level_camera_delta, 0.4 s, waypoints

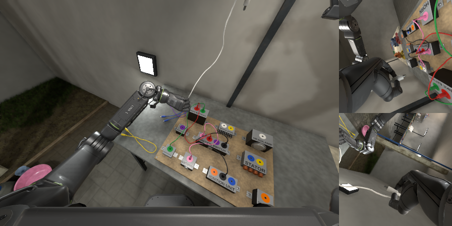R 185 25 392, -32 33 89, -94 -2 -33, 0, tips 15 30 90, 16 48 91, 5 38 53, -9 36 47, -18 35 42. L 90 393 379, 76 45 47, -55 5 83, 1, tips 15 -29 90, 15 -48 91, 5 -37 53, -8 -35 48, -18 -34 43. Base. Head 0 50. Camera 622, 0 77 64, 100 0 0

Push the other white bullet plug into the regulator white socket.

R497500500500500500499t503515491i503486491m500500500r500500500l500500500 L500500500500500500499t502486492i503514492m500500500r499499499l500499499 B500500500 E499500
